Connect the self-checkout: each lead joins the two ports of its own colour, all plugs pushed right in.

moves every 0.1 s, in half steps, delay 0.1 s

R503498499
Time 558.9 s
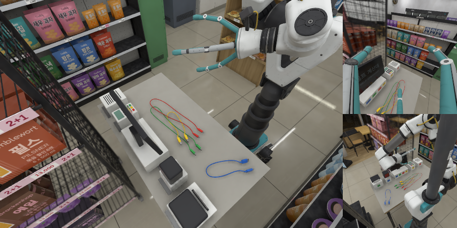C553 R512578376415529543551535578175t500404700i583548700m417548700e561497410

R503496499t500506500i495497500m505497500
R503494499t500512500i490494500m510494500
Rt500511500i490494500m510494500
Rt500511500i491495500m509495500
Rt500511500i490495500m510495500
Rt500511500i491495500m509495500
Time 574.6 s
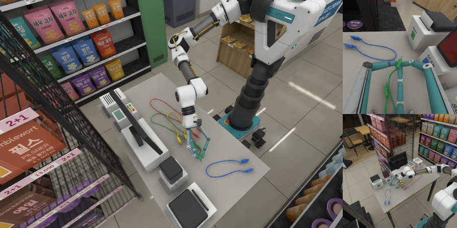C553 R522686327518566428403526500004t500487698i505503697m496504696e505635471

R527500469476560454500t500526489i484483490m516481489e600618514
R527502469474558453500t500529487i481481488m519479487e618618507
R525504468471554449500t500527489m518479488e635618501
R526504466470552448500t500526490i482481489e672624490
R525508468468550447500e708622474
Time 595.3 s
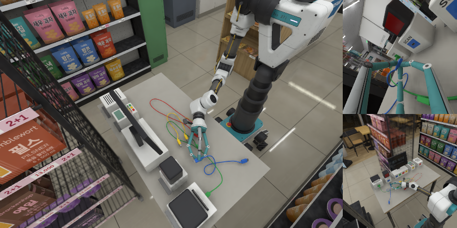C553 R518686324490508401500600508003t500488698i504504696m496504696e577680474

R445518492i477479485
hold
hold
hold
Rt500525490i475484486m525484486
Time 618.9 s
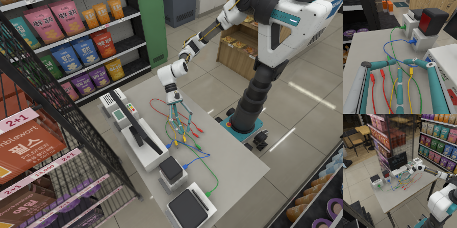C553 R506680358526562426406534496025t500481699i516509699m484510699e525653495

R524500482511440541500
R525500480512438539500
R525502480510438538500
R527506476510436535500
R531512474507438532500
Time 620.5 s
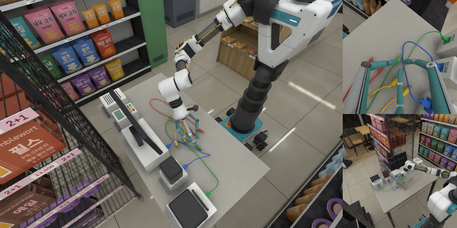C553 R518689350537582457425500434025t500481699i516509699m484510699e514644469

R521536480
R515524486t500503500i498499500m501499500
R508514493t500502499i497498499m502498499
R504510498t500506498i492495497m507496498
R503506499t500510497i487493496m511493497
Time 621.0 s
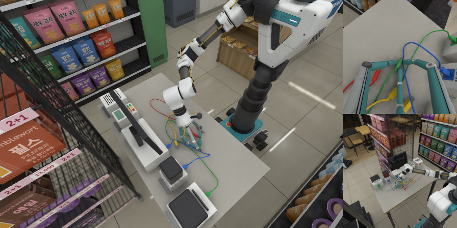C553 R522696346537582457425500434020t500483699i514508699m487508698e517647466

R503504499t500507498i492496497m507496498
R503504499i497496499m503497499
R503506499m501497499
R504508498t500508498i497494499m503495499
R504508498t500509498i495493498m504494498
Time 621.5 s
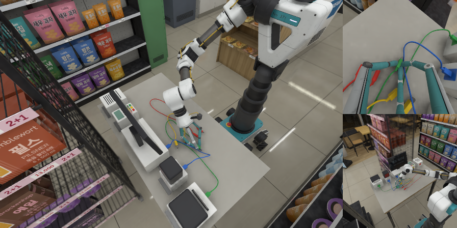C553 R522697346537582457425500434007t500487698i506505697m493506697e517647466

R504508498500500500500t500510497i494492497m505493498
Rt500511497
hold
Rt500510497i495492497m503494498
hold
Ri495491497m502493498
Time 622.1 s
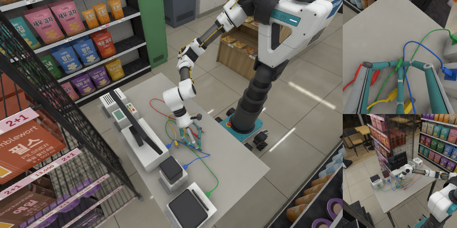C553 R521698345538582457425500434005t500487698i506504697m495504696e517647465

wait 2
R505496499t500519493i487486493m510488495
R504484500t500526490i479481488m518483490
R497462505499508497500t500526489i479480487m519482489
R489440512499518495500t500527489i479480487m519482489
R479438520495536488500t500526489
R476450526495554481500
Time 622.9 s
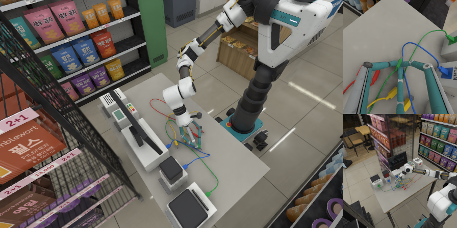C553 R521694346537581455423500437003t500488698i505503696m496504696e516647467

R475468527493566475500
R475478527491570472500i480479487m518482489
R476486526488570468500
R477490524486568464500m517481489
R477492524485568462500
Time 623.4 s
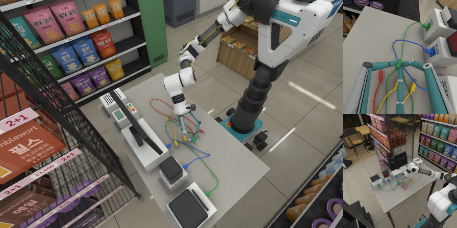C553 R515686350527574438405512473003t500488698i505503696m496504696e521652481

R477494524483566461500
R478496522481564457500i481479488m516481490
R478498522479562456500
R476500521478560453500
R476502521477558452500
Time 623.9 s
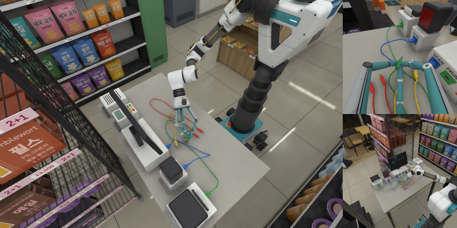C553 R509685353514560421409539513003t500487698i505503696m496503696e534661493

R477504519473554450500
R477504519471552449500t500527489i482478488m515481490
R476506518468550447500
R473506519469548445500
R471508518465544443500
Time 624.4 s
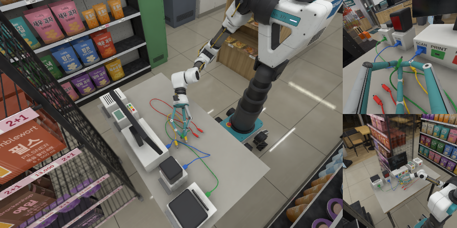C553 R503684356500542409437571532003t500487698i505503697m496503696e552670498

R471508518464542445500i483478488m514481491
R469512519461538443500
R464514519461536443500
R452518519459532442500
R440522516461528448500i484478488m513481491
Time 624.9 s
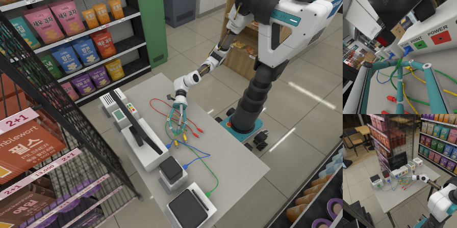C553 R496685360486521403478595524003t500487698i505503697m496503696e569676497

R433528508471520463500
R434528499482512478500
R450520495493506492500
Ri485477489m512481492
hold
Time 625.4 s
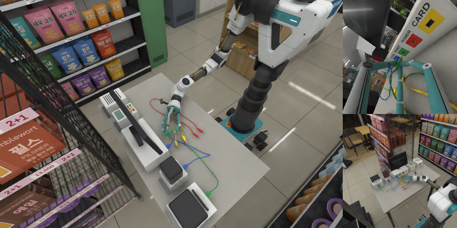C553 R483689361477507403505600506003t500487698i505503697m496503696e568676493

hold
hold
R495498493t500535484i481474486m516478489
R489498487t500537482i478473483m519476486
R485498482t500535484i477472482m520476486
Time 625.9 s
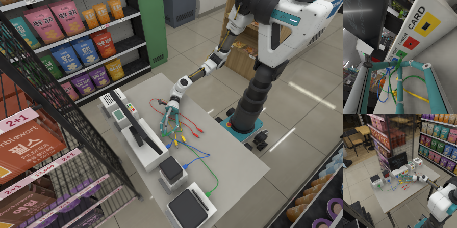C553 R481690361476507403505600506003t500487698i505503697m496503697e567676492

R488500481
R496498479
R504498477m519475486
R509498475
R510498478502498501500
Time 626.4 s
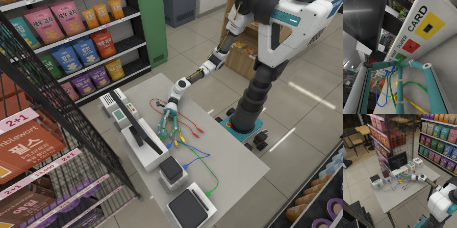C553 R479690357476507403505600506003t500487698i505503697m496503696e565676488

R504498484502492501500t500535483i478471482m518475486
R495498493502484501500
R488498498500478500500
R483496502500476500500
R479498504500478500500i479472484m517476487e436478496
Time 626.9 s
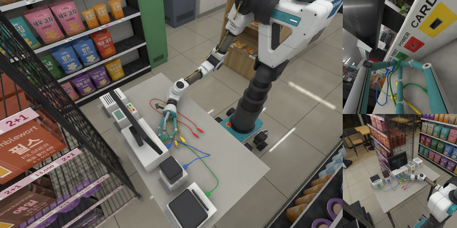C553 R480690354483508402504600507003t500487697i504502696m496503696e561675487

R476500505500484500500
R479500504500490500500
Ri481472484m518476487
R488498500
hold
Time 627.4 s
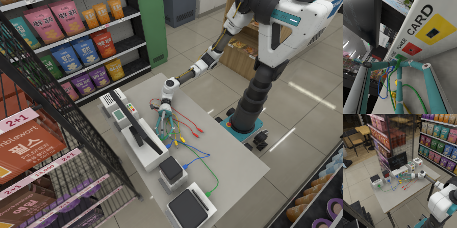C553 R478691355494507400503600507003t500486698i503502696m495502696e552672486

hold
R487500499t500547475i472468477m528471479
R484502500t500549473i470467474m530469476
R482502499t500546475i469467474m531469476
R481500496t500546476
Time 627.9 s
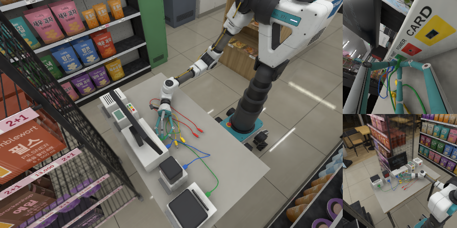C553 R478691355495507400503600507002t500486697i503501696m495502696e552672486

R481498494
R479498493
R479500493t500545479i457476468m545476468
R483502497
R485504498
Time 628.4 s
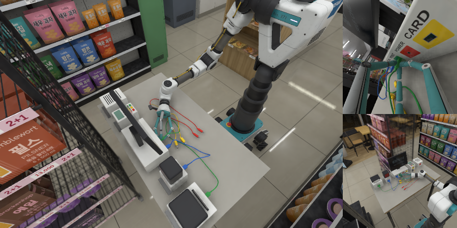C553 R477691355495507400503600507002t500486697i502501696m495501696e551672485

R488506498
R489504496
R490502494
R489500496
R488498498
hold
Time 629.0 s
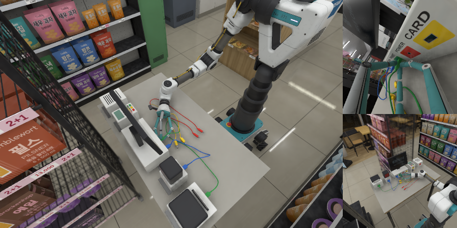C553 R476691354495507400503600507001t500487696i502502696m496502696e551672484

hold
hold
R493500501t500523492i477486487m524486487
R499498502t500499500i500500501m500500501
R502500504i501500500
R506498506t500499500i501500500m500500499
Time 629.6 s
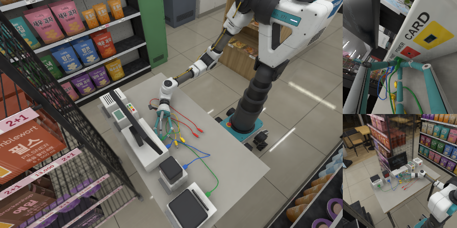C553 R476691355494508400503600507005t500485697i503504697m494504697e551672485

R511498509t500500499i501500499m500500499
R513496517t500499499i501501499m499501499
R514490536t500493501i510505501m491505501
R517480556t500493502
R525464569501498503500t500496502i508504502m493503502
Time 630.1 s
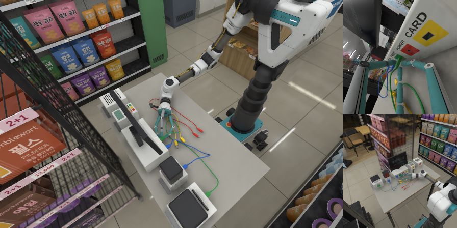C553 R478690358493508401504600508019t500479697i511507697m488507697e553672488

R533448572504496509500t500500501i504502501m497502501
R537446556513490526500t500502501i503501501m498501501
R534452538524484543500t500502501
R531464518530478556500m499501501
R524472507533472563500
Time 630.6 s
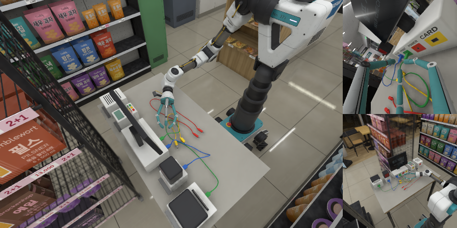C553 R483682370497515401489598515028t500479700i517510699m483510699e554670503

R521478500532468564500i501500501
R518482497531464563500
R517486494530462561500
R517488491530460561500
R515488490528456560500
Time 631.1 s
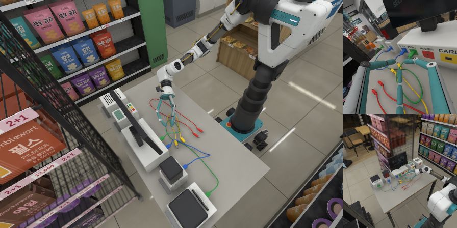C553 R488680370507537407445579527029t500479700i518510700m482511700e543662508

R513490489526454559500
R513490489525450558500
R512494486524448555500
R513494485521446551500
R513496485520444550500
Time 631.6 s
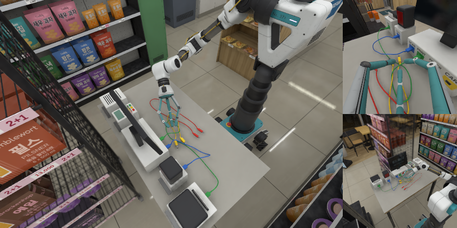C553 R491681369517557420412546514029t500479700i518510700m482511700e530654504

R514496483519440548500
R514496483520438546500
R515498478519436543500
R515500478516434541500
R517502475515432538500
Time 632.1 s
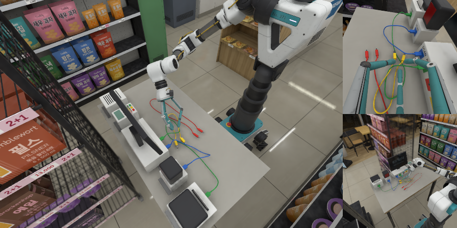C553 R494682366526573437404516479029t500479700i518510700m482511700e518647493

R518506473513432533500
R520514472512444528500
R520518472508458518500
R516516479505476512500
hold
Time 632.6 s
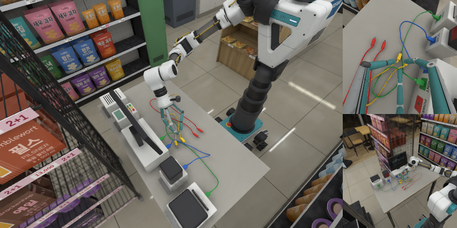C553 R497685362532583455417501444029t500479700i518510700m482511700e511641479

hold
hold
hold
R497496498500512500500
R491494495500526500500
R485492494500536500500
